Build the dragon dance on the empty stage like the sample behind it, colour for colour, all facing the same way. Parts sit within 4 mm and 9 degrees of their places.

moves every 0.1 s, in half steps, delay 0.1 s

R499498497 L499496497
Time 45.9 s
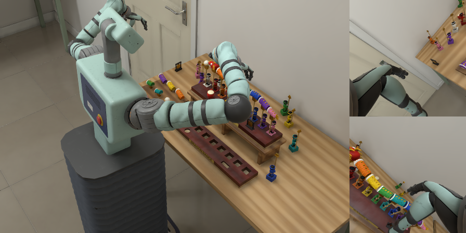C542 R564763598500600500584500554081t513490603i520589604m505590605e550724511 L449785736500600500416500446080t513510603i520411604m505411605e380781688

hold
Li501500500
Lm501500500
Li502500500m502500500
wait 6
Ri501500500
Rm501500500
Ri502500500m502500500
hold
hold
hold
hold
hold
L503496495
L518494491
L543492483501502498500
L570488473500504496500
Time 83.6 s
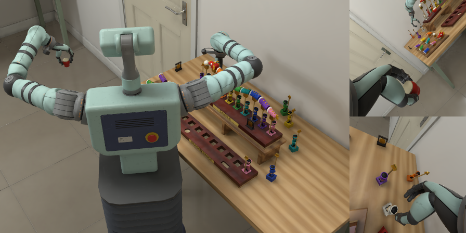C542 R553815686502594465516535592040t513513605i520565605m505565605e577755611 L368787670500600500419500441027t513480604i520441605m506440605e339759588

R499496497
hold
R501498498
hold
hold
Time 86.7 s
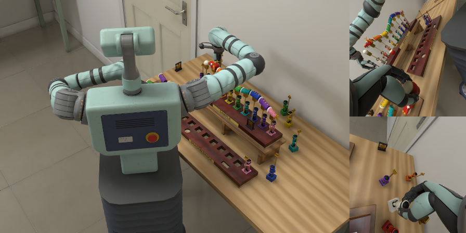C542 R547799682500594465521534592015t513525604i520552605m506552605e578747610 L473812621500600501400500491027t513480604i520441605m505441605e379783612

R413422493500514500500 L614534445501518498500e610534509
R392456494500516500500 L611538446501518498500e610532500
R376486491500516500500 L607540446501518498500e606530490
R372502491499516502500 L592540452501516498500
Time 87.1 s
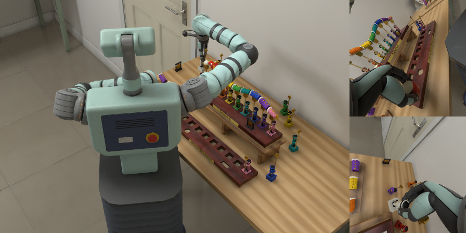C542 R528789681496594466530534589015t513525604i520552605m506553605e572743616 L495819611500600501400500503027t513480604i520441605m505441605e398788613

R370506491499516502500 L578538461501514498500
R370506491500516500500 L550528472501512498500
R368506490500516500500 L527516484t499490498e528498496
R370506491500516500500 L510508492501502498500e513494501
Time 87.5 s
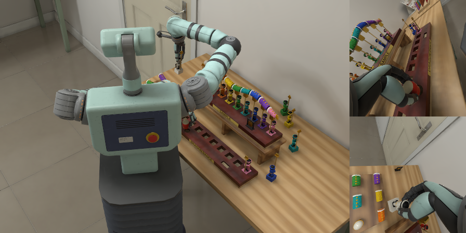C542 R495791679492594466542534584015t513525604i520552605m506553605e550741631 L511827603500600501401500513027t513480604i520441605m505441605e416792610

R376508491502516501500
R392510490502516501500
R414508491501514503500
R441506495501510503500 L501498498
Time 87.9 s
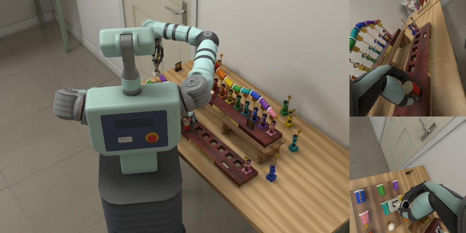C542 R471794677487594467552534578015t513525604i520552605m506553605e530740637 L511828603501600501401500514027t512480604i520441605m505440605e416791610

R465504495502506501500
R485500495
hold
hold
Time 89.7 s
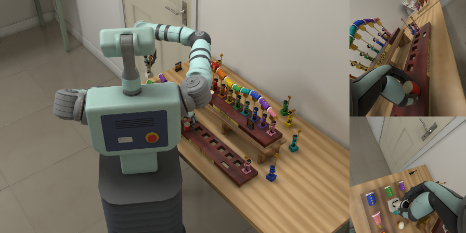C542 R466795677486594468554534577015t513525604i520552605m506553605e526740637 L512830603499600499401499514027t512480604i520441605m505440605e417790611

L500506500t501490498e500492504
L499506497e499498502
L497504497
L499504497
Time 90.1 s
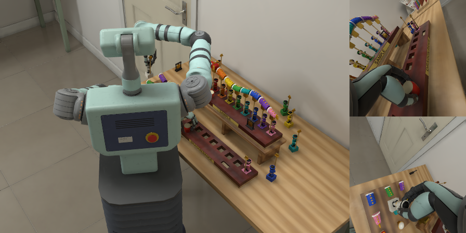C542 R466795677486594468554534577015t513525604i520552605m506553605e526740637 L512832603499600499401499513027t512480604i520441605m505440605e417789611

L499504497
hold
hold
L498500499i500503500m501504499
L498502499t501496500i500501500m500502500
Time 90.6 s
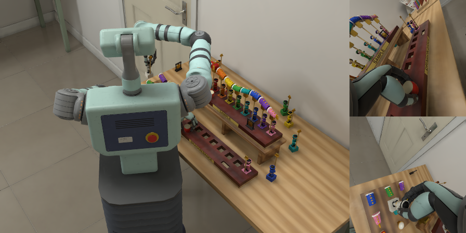C542 R466795677486594468554534577015t513525604i520552605m506553605e526740637 L512833603499600499401499514027t512480604i520441605m505440605e417790611

Lt500501500i500499500m499500500
L499498497m499499500
L499484497t500502500i500498500m500498500
L497464497t500502500i500498500m500497500
L490438493t500504500i500496500m500496500
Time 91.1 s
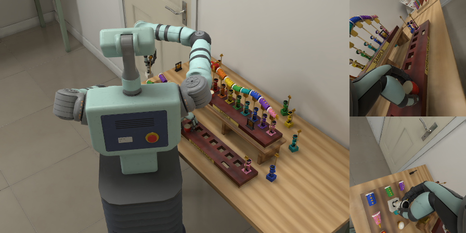C542 R466795677486594468554534577015t513525604i520552605m506553605e526740637 L512831603499600499401499514031t512482604i520439605m505438605e416788612

L479418488t500507500i500493500m500494500
L453416474m501495500
L428422460
L421436457
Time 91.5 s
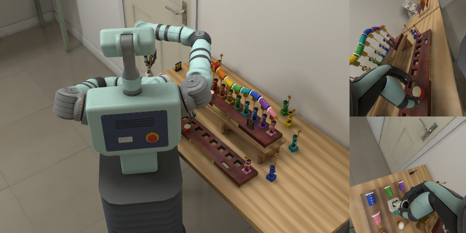C542 R466795677486594468554534577015t513525604i520552605m506553605e526740637 L504814599499600499401499513043t512488604i520433605m505432605e409779618

L427452458e447476511
L448474469
L469492481
L485500489
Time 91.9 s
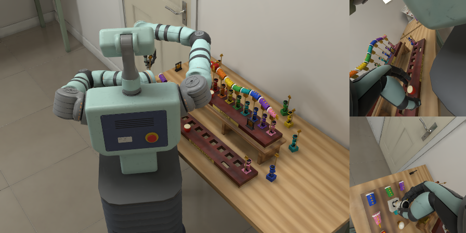C542 R466794677486594468554534577015t513525604i520552605m506553605e526740637 L491806592500600499401500513045t512489604i520432605m505432605e400775619

hold
hold
hold
hold
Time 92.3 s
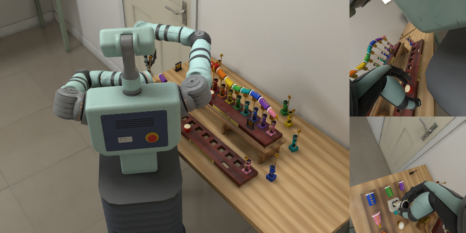C542 R466795677486594468554534577015t513525604i520552605m506553605e526740637 L490806591499600499401499513045t512489604i520432605m505432605e399775619

B500502497
B500505491
B500508483
B500512477
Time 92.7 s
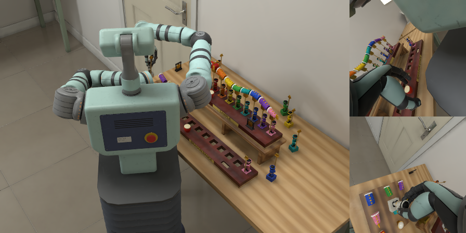C542 R468795677486594468555534576015t513525604i520552605m506553605e526740636 L490807591499600499401499515045t512489604i520432605m505432605e399775620

B500516471
B500518464
B500521458
B500525452
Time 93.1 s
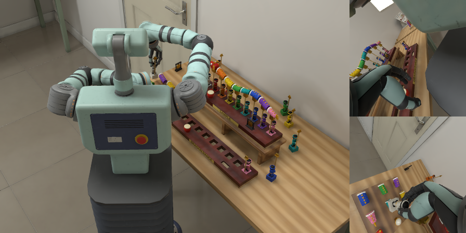C542 R473794675483594470563534570015t513525604i520552605m506553605e527740630 L487806587499600499403499525045t512489604i520432605m505432605e400775625

B500528447
B501530442
B501532438
B501534433
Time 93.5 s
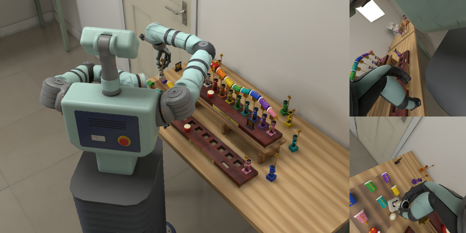C542 R485794669477594474575534557015t513525604i520552605m506553605e529740613 L480806581499600499410499544045t512489604i520432605m505432605e403775635

B501536430
B501538427
B502539424
B502540421
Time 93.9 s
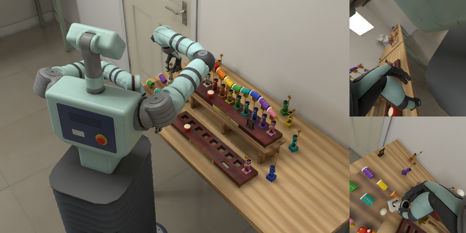C542 R496794660472594480586534538015t513525604i520552605m506553605e526740596 L472806575498600500422499563045t512489604i520432605m505432605e409775646

R497498501 B502541420
B502542419
B502543418
B501543417
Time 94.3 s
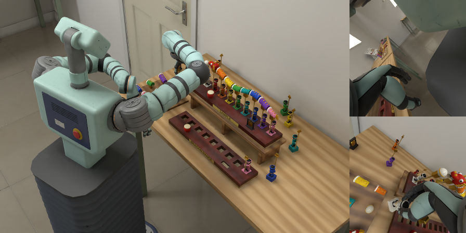C542 R506795648468594488593534515015t513525604i520552605m506553605e519741578 L461807572498600500441499580045t512489604i520432605m505432605e418775656

B501542418
B502541420
B502540422
B502539424
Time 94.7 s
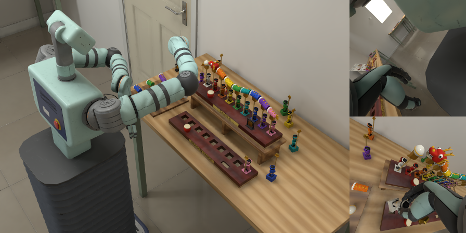C542 R512794634466594496594534492015t513525604i520552605m506553605e507741562 L449806571499600500462499593045t512489604i520432605m505432605e429775663

B502538426
B501537429
B501535433
B501532438
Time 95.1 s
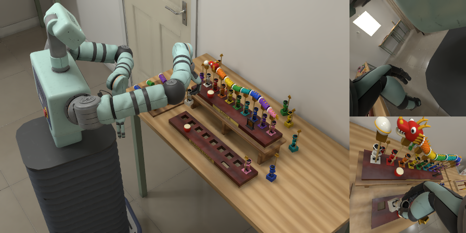C542 R515795620466594504590534471015t513525604i520552605m506553605e494740551 L440806573499600501484499599045t512489604i520432605m505432605e440775667

B501529442
B500527447
B500525452
B500522458
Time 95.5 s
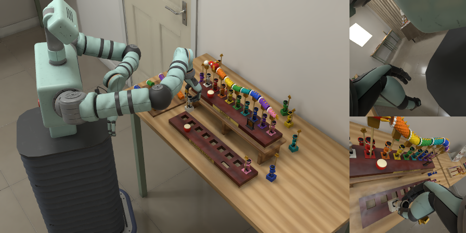C542 R515795609467594510583534457015t513525604i520552605m506553605e483740545 L433807575499600501501499600045t512489604i520432605m505432605e449775668

B500518464
B500515471
B500512477
B500509483
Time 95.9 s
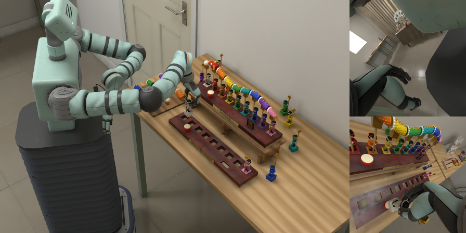C542 R514795604468594513579534449015t513525604i520552605m506553605e476740542 L429806577499600501510499599045t512489604i520432605m505432605e454775668

B500505490
hold
hold
R497496501 L498498499t500498500i500501500
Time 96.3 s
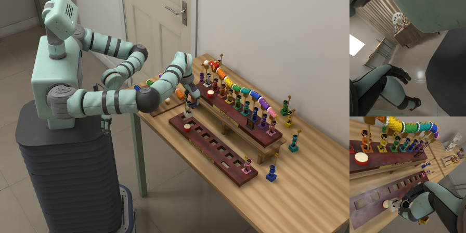C542 R513795602468594513578534447015t513525604i520552605m506553605e474740542 L428806577499600501512499599045t512489604i520432605m505432605e455775668

R495498515500498500500 L505496513500498500500t500494500i500505500m500505500
R492506536497494501500 L513494535500494500500
R489534561497490501500 L526494563503490499500t500495500i500505500m500505500
R487562580497488501500 L540496589503486499500t500496500i500505500m500505500
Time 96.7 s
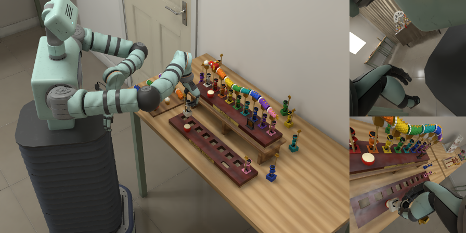C542 R512798609467594511580534451015t513525604i520552605m506553605e475743550 L432806585499600502507498600035t512484604i520437605m505436605e454774677

R486572582497490501500 L548498606503484499500t500496500i500505500m500505500e470492614
R487566571497490501500 L552500612504482500500t500499500i500501500m500501500e456490619
R490548550498492499500 L554504613506482501500t501494499i500503499m500502499e445486618
R492528527499494497500 L554506613506484501500t500499500i500501500m500501500
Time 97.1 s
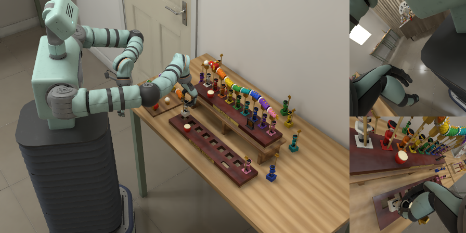C542 R510813625465593506583534456015t513525604i520552605m506553605e473753565 L444806609498600503494496600028t513481604i520440605m505440605e445772703

R494512508 L554508613505484498500t500496500i500503500m500503500
L556510612505484498500t500501501i500500501m500501501
L558512613506484501500t500501500
L557510615506482501500i500499500
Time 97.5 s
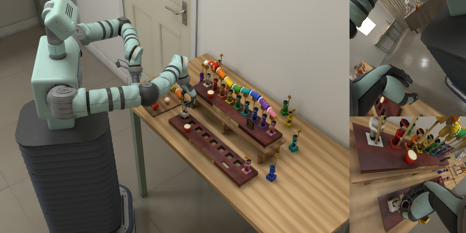C542 R510815626466594505584533457015t513525604i520552605m506553605e472754567 L456809635498600506482493598025t513479605i520442606m505442605e428767723

L556510616504482500500
R498496499 L556510616504484500500
L557510615504484500500
L557510615506482501500
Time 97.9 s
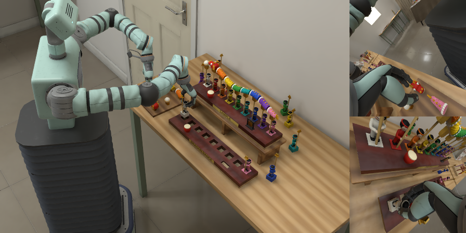C542 R510815627466594505584533457015t513525604i520552605m506553605e472754567 L469812662496600508469491595026t513480604i520441605m505442606e414761732

L555510614506482501500
L556510612504482500500
L556510612504482500500
L556510612506482501500
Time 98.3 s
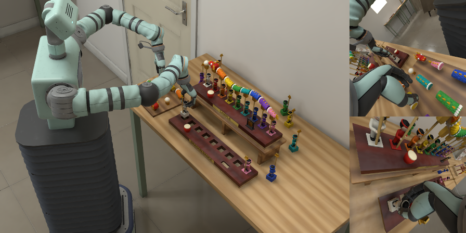C542 R510815627466594505584533457015t513525604i520552605m506553605e472754567 L482815688494599510456489589026t513480604i520441605m505442606e410760734

L554514611506484501500
L555516609506482501500
L555520605506482501500
L550524598504482500500
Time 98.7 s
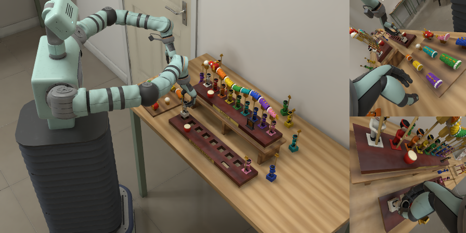C542 R510815627466594505584533457015t513525604i520552605m506553605e472754567 L494819713491599512445485582026t513480604i520441605m505442606e415763731

L542526581504484500500
L532526563506486501500
L522520539504490500500
L511512518
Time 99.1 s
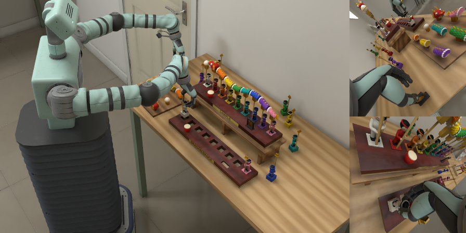C542 R510815627466594505584533457015t513525604i520552605m506553605e472754567 L501825729489599512437484576026t513480604i520441605m505442606e423767726

L505504504502498501500
hold
hold
hold
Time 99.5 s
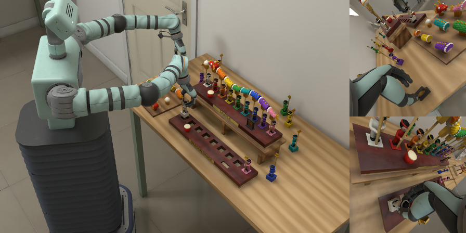C542 R510815627466594505584533457015t513525604i520552605m506553605e472754567 L502826730489599513436483575026t513480604i520441605m505442606e425767725

hold
hold
R498496495 L496496494
R499496493 L497494492
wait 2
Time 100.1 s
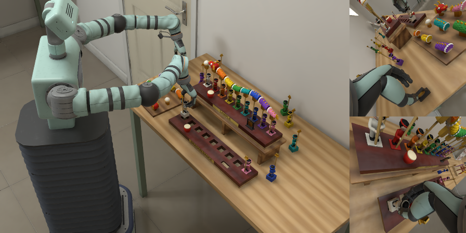C542 R510815626466594505584533457015t513525604i520552605m506553605e472754566 L502826729489599513436483575026t513480604i520441605m505442606e425767725

L497496497
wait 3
R496500494504500500500
R498502490511500501500
R499504488513500501500
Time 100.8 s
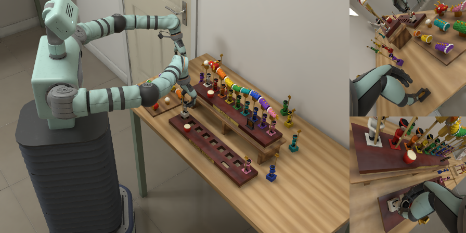C542 R510815626466594508584534458015t513525604i520552605m506553605e473755564 L502826729489599513436483575026t513480604i520441605m505442606e425767725

R499506488515500500500
R497506492511500501500
R497502497499500502500
R498502499493500501500
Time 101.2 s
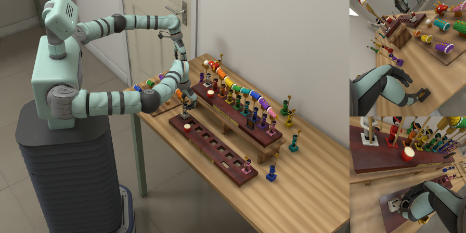C542 R510817624465592515583538460015t513525604i520552605m506553605e474756560 L502825729489599513436483575026t513480604i520441605m505442606e425767725

R497502501491500500500
R499502502490500502500
R499504502490500502500
R499506502493500501500
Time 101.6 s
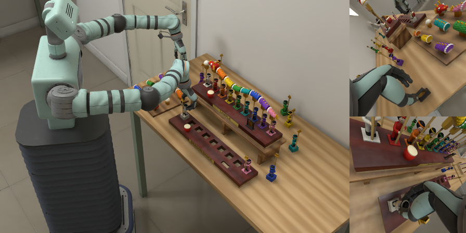C542 R510818625463593508583537458015t513525604i520552605m506553605e472757565 L502826729489599513436483575026t513480604i520441605m505442606e425767725

R498506504494500499500
R497506505494500499500
R497504505493500501500
R497506501
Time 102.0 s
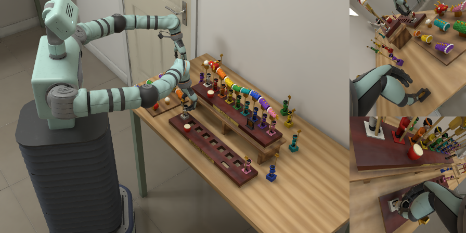C542 R511820626463593503583535456015t513525604i520552605m506553605e471758571 L502825729489599513436483575026t513480604i520441605m505442606e425767725

R499508497
R497508497
L497496497
hold
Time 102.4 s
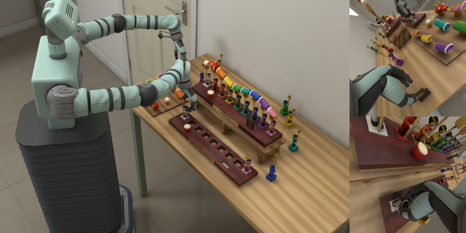C542 R511823627462593502583534455015t513525604i520552605m506553605e470759571 L502826729489599513436483575026t513480604i520441605m505442606e425767725

hold
R497498497t500506499i500498500m499496499 L496520505503498499500t500497500i500504500m500505500
R497500497t500501500i500499500m500499500 L493542510t500495500i500505500m500506500
Rt500499500i500501500m500501500 L492542507i500505500m500506500
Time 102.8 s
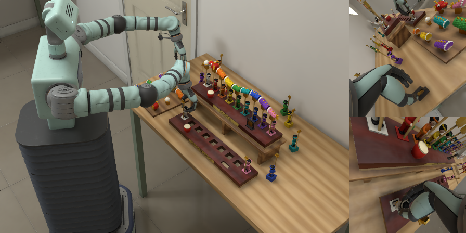C542 R511823626463593502583534455015t513524605i520552605m505552605e470759571 L502831730489598514436482575020t513478604i520444605m505445606e425770724

Rt500499500i500502500m500502500 L494532504t500496500i500505500m500506500
Rt500499500i500503500m500503500 L496514500t500497500i500505500m500506500
R498496495t500498500i500503500m500504501 L496500498t500496500i500505500m500506499
R504480495t500493500i500507500m500510501 Lt500496500i500505500m500506499
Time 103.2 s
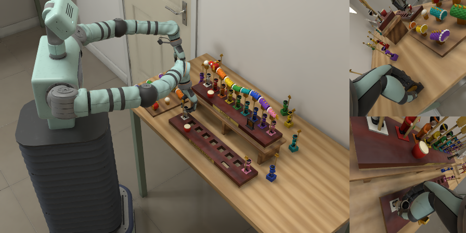C542 R511823626463593502583534455020t513522605i520554605m505554605e470759571 L501836731489598514436482575010t513473604i520450605m505452606e425772723

R511462496t500490499i500510500m500513500 Lt500496500i500506500m500506500
R515446496t500492500i500509500m500509500 Lt500496500i500506500
R515432496t500496500m500504500 Li500505500m500501500
R501420494 Lt500496499i499501499m500501499
